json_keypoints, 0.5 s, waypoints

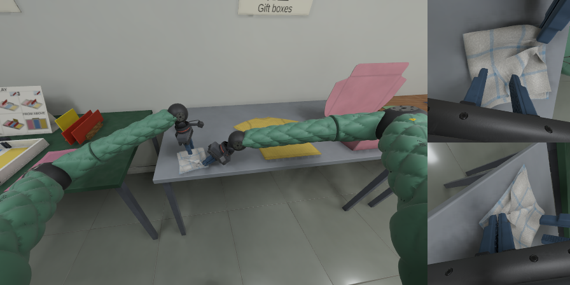R 646 -6 24, 9 70 -70, 14 69 71, 2. L 716 67 56, -3 -17 -98, -99 16 0, 35. Base. Camera 149 -8 551, 78 -6 -63, -8 -100 0
{"right": {"points": [634.6, -90.3, 108.2, 644.2, -13.4, 15.9, 647.2, 1.9, 31.6]}, "left": {"points": [719.5, 88.0, 174.0, 688.9, 71.4, 55.9, 743.2, 62.6, 55.9]}, "base": [0.0, 0.0, 0.000]}

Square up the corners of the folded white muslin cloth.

{"right": {"points": [634.1, -88.9, 109.0, 643.7, -11.2, 17.5, 646.5, 2.6, 31.7]}, "left": {"points": [720.9, 88.2, 136.5, 690.7, 71.6, 18.4, 744.5, 63.0, 18.4]}}
